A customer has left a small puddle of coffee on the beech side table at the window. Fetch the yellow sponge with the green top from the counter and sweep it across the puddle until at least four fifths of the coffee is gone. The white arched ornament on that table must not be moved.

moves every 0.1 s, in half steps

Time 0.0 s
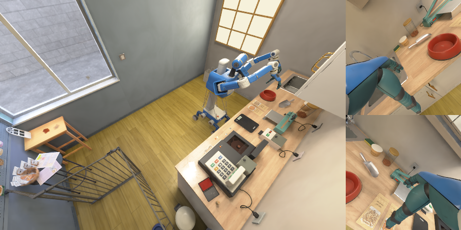C552 R765724524500600500562500422096t515488623i521606624m504606625e676706515 L830746624500600500438500578096t515512623i521394624m504394625e787754695

R496498501 L497496500
R497496500 L497498500
R497490500e503494500 Le498498504
R497484500e503486500
R496478501e501480502 Le494492508
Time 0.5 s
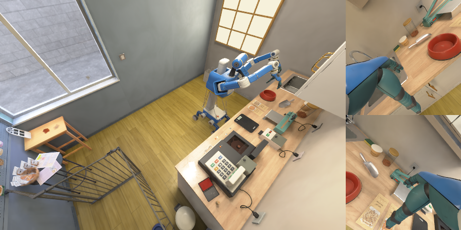C552 R765723524500600500562500422096t515488623i521606624m504606625e676705515 L830746624500600500438500578096t515512623i521394624m504394625e787753696

R496472501e501476502 L496498501e493490511
R496466501e503470500 Le492488512
R496462501e503464500 Le490484513
R496460501e503460500 Le489482515
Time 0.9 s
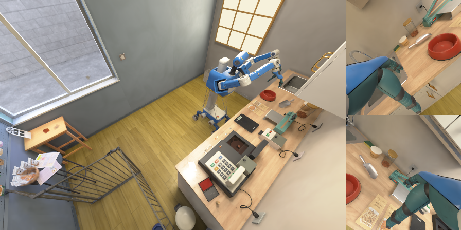C552 R765716524500600500562500422096t515488623i521606624m504606625e676699515 L830746624500600500437500578096t515512623i521394624m504394625e785751698

R497456500e503456500 Le487480516
R497452500e503454500 Le486478514
R497452500e503456500 Le486478514
R496454501e501456502 Le486478514
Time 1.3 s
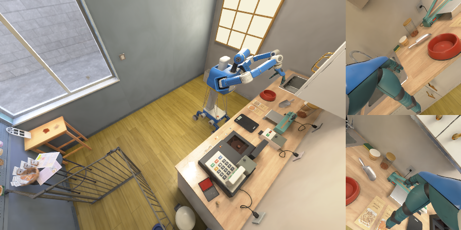C552 R765707524500600500562500422096t515488623i521606624m504606625e676689514 L830746624500600500438500578096t515512623i521394624m504394625e783746701

R496456501e501458502 Le486478512
R496458501e503460500 Le488478510
R497460500e503462500 Le488480510
R497464500e503466500 Le489480509
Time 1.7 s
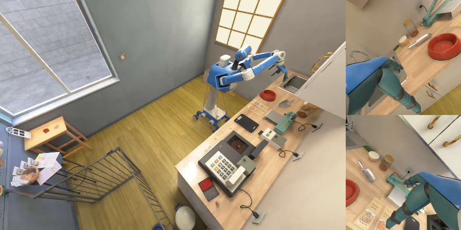C552 R765699524500600500562500422096t515488623i521606624m504606625e676681514 L830746624500600500437500578096t515512623i521394624m504394625e780742703

R496470501e503474503 L497496500e492484506
R496476501e503480503 Le494488505
R497482500e503486503
R497488500e503490500
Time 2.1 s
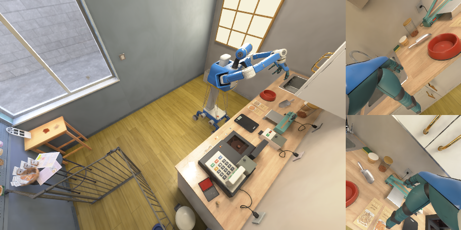C552 R765694524500600500562500422096t515488623i521606624m504606625e676676515 L830746624500600500438500578096t515512623i521394624m504394625e779739704

L496496501
hold
hold
hold
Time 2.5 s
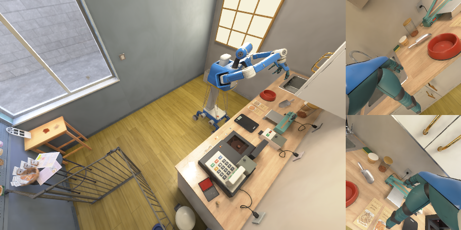C552 R765694524500600500562500422096t515488623i521606624m504606625e676676514 L830746624500600500438500578096t515512623i521394624m504394625e778739704

B500503498
R496496501 B499511491
B499522482
B498534473
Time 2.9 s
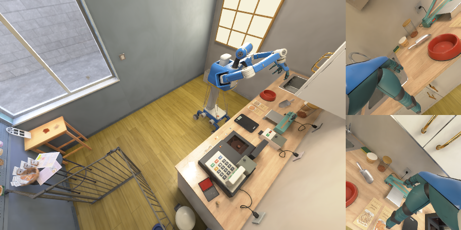C552 R764694523500600501560500420096t515488623i521606624m504606625e677676518 L832745622500600501440500580096t515512623i521394624m504394625e784739705

B498545465
B498554459
B498559454
B498562450
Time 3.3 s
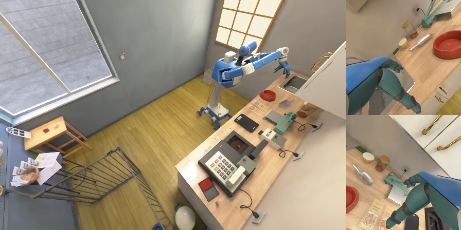C552 R771694529500600500550500413096t515488623i521606624m504606625e683676533 L850746619500600500450500586096t515512623i521394624m504394625e811739705

B498565448
B498564448
B498561450
B498558454
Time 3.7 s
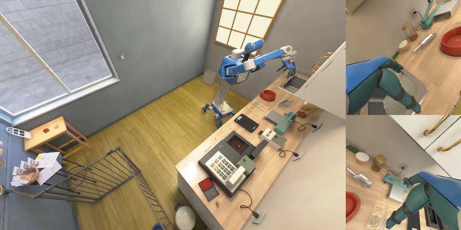C552 R778694533500600500536500407096t515488623i521606624m504606625e691676550 L871746609500600500464500593096t515512623i521394624m504394625e845738701

B498552460
B499542467
B499531474
B499520483
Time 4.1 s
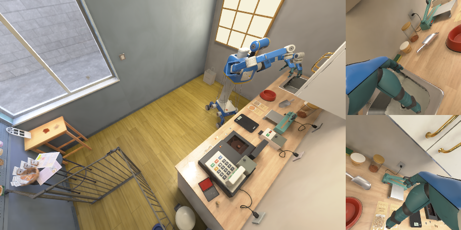C552 R785694535499600500526500403096t515488623i521606624m504606625e697676561 L884747602499600500474500596096t515512623i521394624m504394625e867738695

B499509493
hold
hold
hold
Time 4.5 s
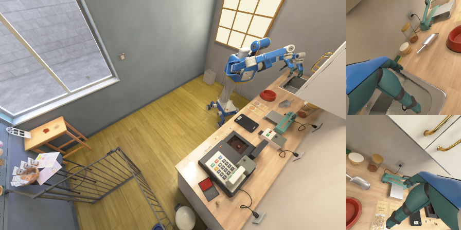C552 R783694535500600500525500403096t515488623i521606624m504606625e697676562 L884746600500600500475500597096t515512623i521394624m504394625e870738694

hold
hold
hold
hold
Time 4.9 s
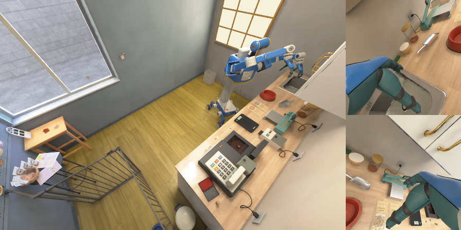C552 R784694535500600500525500403096t515488623i521606624m504606625e699676562 L885746600500600500475500597096t515512623i521394624m504394625e870738694

hold
hold
hold
Le504516491
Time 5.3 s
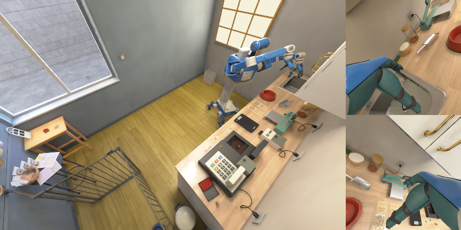C552 R784694535500600500525500403096t515488623i521606624m504606625e699676562 L884746600500600500475500597096t515512623i521394624m504394625e870738694

Le510534480
Le513544468
Le512546466
Le511544463
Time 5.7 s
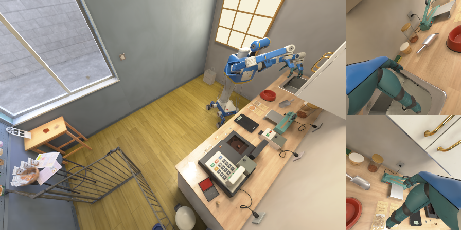C552 R784694535500600500525500403096t515488623i521606624m504606625e699676562 L884746600500600500475500597096t515512623i521394624m504394625e872746689

Le510544465
Le509544462
Le509546453
Le507542452
